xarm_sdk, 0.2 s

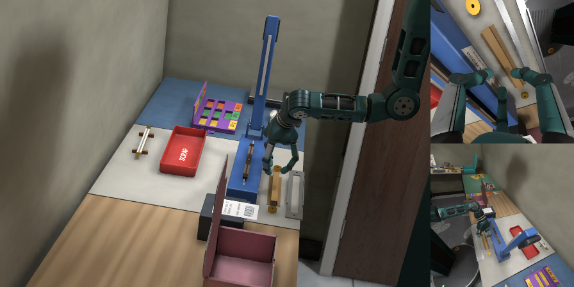R 359 47 76, 2 0 -100, -79 62 -1, 37, tips 0 -27 152, 23 13 153, -23 14 152. Base. Camera -256 1691 938, 40 -81 -42, -87 -49 11
arm.set_servo_cartesian([358.6, 46.9, 75.7, -179.2, 0.7, -128.1])
arm.set_gripper_position(215)
arm.move_thumb(0.0, -27.1, 152.2)
arm.move_index(23.2, 13.4, 152.7)
arm.move_middle(-23.4, 13.5, 152.4)
base.move(0.0, 0.0, 0.0)

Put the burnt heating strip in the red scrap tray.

arm.set_servo_cartesian([393.7, 59.5, 114.0, -179.5, 0.4, -128.1])
arm.move_thumb(0.0, -27.7, 152.6)
arm.move_index(23.6, 13.3, 152.8)
arm.move_middle(-23.6, 14.0, 152.4)
base.move(0.1, 0.0, 0.0)
